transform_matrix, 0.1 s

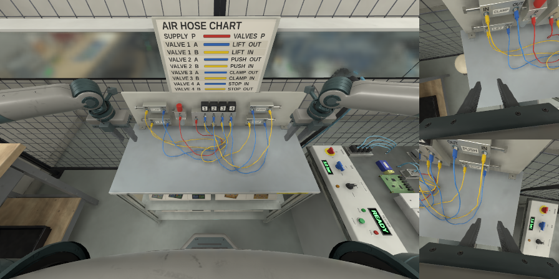R 546 -365 200, 14 0 -99, 1 -100 1, 47. L 545 354 195, 14 -1 -99, 0 -100 1, 47. Base. Head 0 53. Camera 129 0 736, 60 0 -80, 0 -100 0
right matrix: 0.990 0.009 0.138 0.546 0.010 -1.000 -0.004 -0.365 0.138 0.006 -0.990 0.200; gripper: 0.047
left matrix: 0.990 0.000 0.138 0.545 0.001 -1.000 -0.007 0.354 0.138 0.007 -0.990 0.195; gripper: 0.047
base: 0.000 0.000 0.000
head: -0.001 0.920

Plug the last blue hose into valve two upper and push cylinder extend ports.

right matrix: 0.992 0.010 0.129 0.539 0.011 -1.000 -0.005 -0.374 0.129 0.006 -0.992 0.199; gripper: 0.050
left matrix: 0.991 0.000 0.137 0.536 0.000 -1.000 0.001 0.384 0.137 -0.001 -0.991 0.198; gripper: 0.050
